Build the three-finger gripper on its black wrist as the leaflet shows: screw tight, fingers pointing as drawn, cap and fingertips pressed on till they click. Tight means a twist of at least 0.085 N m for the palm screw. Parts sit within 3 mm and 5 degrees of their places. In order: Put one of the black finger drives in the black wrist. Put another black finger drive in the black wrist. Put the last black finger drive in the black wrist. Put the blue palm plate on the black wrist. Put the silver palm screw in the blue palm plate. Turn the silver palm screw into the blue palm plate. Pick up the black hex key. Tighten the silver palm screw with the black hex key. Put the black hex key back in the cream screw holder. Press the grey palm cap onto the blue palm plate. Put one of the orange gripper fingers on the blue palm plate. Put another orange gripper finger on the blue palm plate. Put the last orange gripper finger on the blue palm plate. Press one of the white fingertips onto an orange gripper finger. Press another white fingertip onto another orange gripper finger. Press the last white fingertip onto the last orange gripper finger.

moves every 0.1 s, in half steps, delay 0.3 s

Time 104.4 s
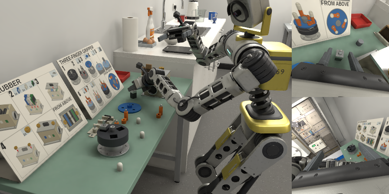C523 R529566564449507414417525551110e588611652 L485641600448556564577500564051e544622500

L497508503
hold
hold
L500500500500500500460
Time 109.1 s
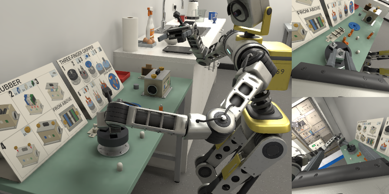C523 R529566564449507414417525551110e589611652 L472623471485556581598500519024e552602428

L500510500
L500512500
L500514500
L500518500
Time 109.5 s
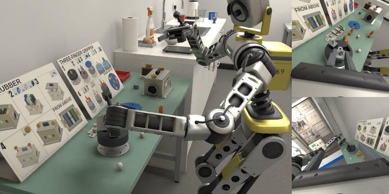C523 R529566564449507414417525551110e589611652 L472626471486556581598500517024e551603429

L500520500
L500520500
L500518500
L500514500498500499500
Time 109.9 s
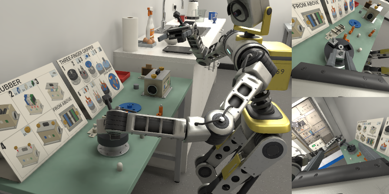C523 R529566564449507414417525551110e589611652 L472629471486556582599500517024e551604430

L500508500
hold
hold
R502506522503504499500 L500502500
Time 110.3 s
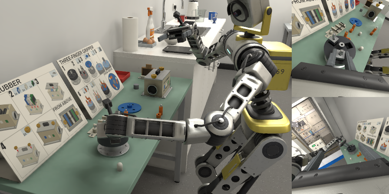C523 R529566563449507414417525551110e589611652 L472632471486557581598500517024e552605430

R506514550505508498500 L500500500500500500513
R511524574509512495500
R516532588509516493500e585524498 L501496498
R519540598512520492500e583540482 L501484492
R517548602515524491460e574544472 L502466484
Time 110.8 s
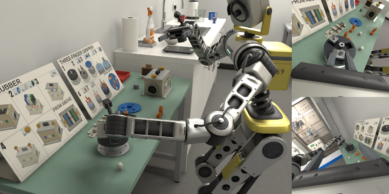C523 R529567569447509416419524554110e594611654 L472632471486557581598500517037e552605430

R517552602515526489460 L504444474500498500500
R517556602516528487460 L508428469500492500500
R517558602518528488460 L512422481500480500500
R517562602518528488467 L517426500500468500500
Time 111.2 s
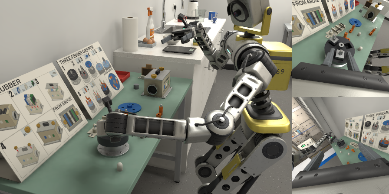C523 R533575589436519425429524566108e611618651 L472629469486557581598500517037e552603429

R517564602518530488500 L519434516500462500500
R518568600519530486500 L521442523500464500500
R517572597519530486500 L519450523500470500500
R514576594518530488500 L516456519500474500500
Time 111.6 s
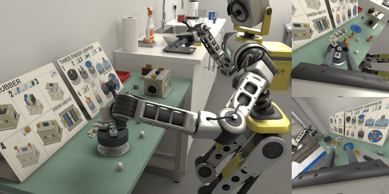C523 R537587610425532442446520581035e624625643 L474613466475557578595500531037e559598421

R512580589517528490500 L515464517501480498500
R509582584515526489500 L512472513501488498500
R505588573515524489500 L506482507500494500500
R501592561513522490500
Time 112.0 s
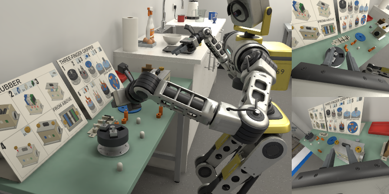C523 R540602631418545464466513593035e633629635 L479602470457557570585500552037e569592414

R498582542512518492500
R494570526509514495500
R492552514506510496500
R493538508503506497500
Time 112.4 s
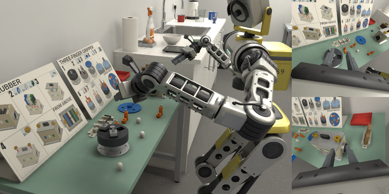C523 R542620646417554484484505599035e639632627 L480598472453557567582500558037e571589412

R495520502
hold
R500500500500502500500
hold
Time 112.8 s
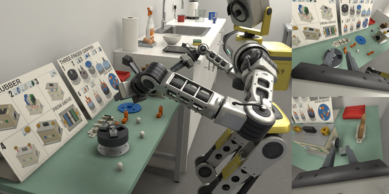C523 R540633650418557493491500600035e641634622 L480598472453557567582500558037e571589412

hold
R492514499500498500500
R486528498
R481536499
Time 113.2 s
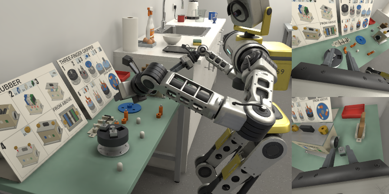C523 R540633650418558494492500600035e641634621 L480598472453557567582500557037e571590412

R482536497
R484532498
R487526499
R489520500
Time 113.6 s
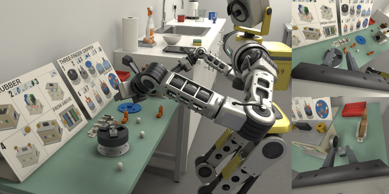C523 R538638650419558493491500600035e639635620 L480598472453557567582500557037e571590412

R492514499
R496508500
hold
hold
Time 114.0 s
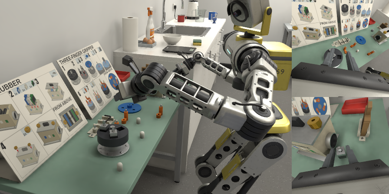C523 R535644650419558493492500600035e638636619 L480598472453557567582500557037e571590412

R497502501501500498465
hold
hold
hold
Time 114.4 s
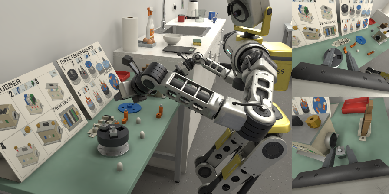C523 R534645650418557493491500600035e638637619 L480598472453557567582500557037e571590412

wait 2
R504490500
R509474499
R519456501
R527442502
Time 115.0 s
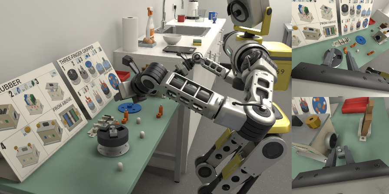C523 R534645650419558493491500600024e637637619 L480598472453557567582500557037e571590412

R526424500499498502500
R517406494498498499500
R497400481496496498500
R475402471
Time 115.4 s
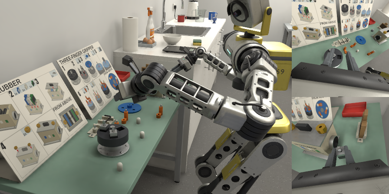C523 R538635650419558493491500600024e640634622 L480598472453557567582500557037e571590412

R458414455497496501500
R449428440497496501500
R442442429496496498500
R441452422496494498500
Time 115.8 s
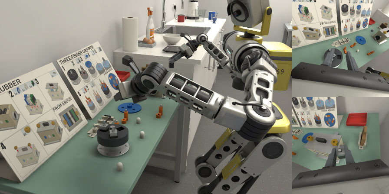C523 R536614646419558490489502599024e636629634 L480598472453557567582500557037e571590412

R442462414497494501500
R444470410497494501500
R449478413497494501500e433438544
R454482417497492501500e431440532 Le499506502
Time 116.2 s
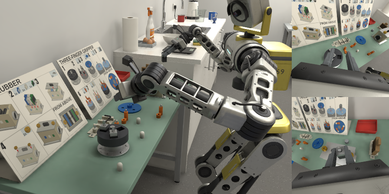C523 R524602630421559486486504599024e622619649 L480598472453557567582500557037e571590412

R459486419497492501500e425454519
R461490421497494501500e413492497
R462494418497492501500e396528469
R460494406497490501500
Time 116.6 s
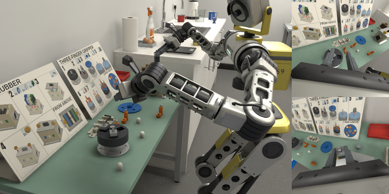C523 R514598612421559482481505598024e608605658 L480598472453557567582500558037e571590413

R459494399497490501500
R458496395499490502500
R461500394499490502500
R463502394499488502500
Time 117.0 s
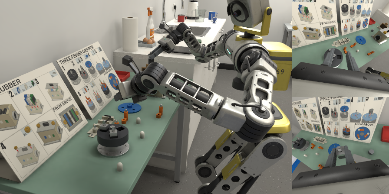C523 R505597594422558477476507597024e586607654 L480598472453557567582500558037e570591413

R465504395500488500500
R467504396499488502500
R467506394499488502500
R469510395499486502500
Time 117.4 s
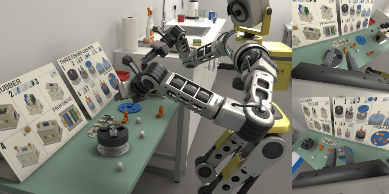C523 R497597571424558471468507595024e566611639 L480598472453557567582500558037e570591413

R470512393501486503500
R472514394501486503500
R474514394499486502500
R474518394500486500500
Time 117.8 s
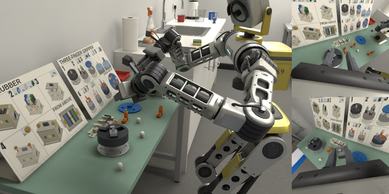C523 R490598551426557465461506592024e553611623 L480598472453557567582500557037e570591413

R474520394502486501500
R476524395501486503500
R477526398501486503500
R478530399502486501500
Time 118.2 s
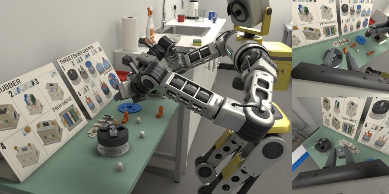C523 R484602526430558458451504587024e546610607 L480598472453557567582500557037e570591413

R481534397502488501500
R484540401501488503500e492474439
R486544408499488502500e487458452
R488544428500490500500e486454464
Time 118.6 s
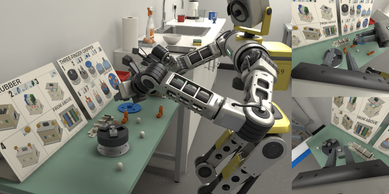C523 R479608503434558452442502582024e542607591 L480598472453557567582500557037e570591413

R492542449500492500500e492468473
R496536468e499488480
R497530481e504504484
R499518491500498500500
